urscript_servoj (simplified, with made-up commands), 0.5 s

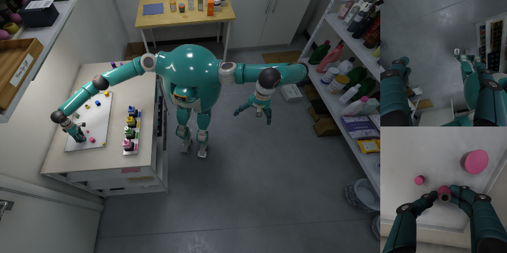R joints 59 71 -36 47 77 -89 -54, 505 -606 873, 1 0 -100, 78 63 1, 20, tips 0 -18 145, 12 19 146, -12 19 146. L joints 108 108 -58 113 -58 114 -51, 308 388 1193, 0 0 -100, 0 -100 0, 126, tips 0 75 145, 12 -74 147, -12 -74 147. Torso joints 465. Base. Camera 818 278 1874, -49 -19 -85, -28 96 -5
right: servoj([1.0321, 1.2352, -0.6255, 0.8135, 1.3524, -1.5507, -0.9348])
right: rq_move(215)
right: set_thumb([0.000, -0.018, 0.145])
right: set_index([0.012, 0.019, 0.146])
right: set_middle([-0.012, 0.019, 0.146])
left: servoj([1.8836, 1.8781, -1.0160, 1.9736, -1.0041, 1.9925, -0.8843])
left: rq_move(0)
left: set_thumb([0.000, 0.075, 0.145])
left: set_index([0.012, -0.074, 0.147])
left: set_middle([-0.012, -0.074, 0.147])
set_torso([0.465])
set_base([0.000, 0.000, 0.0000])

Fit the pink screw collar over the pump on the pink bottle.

right: servoj([1.1792, 1.1632, -0.6677, 0.7861, 1.3048, -1.6212, -1.1775])
right: rq_move(244)
right: set_thumb([0.000, 0.001, 0.136])
right: set_index([0.012, 0.002, 0.140])
right: set_middle([-0.012, 0.002, 0.140])
left: servoj([1.8831, 1.8777, -1.0166, 1.9726, -1.0049, 1.9923, -0.8853])
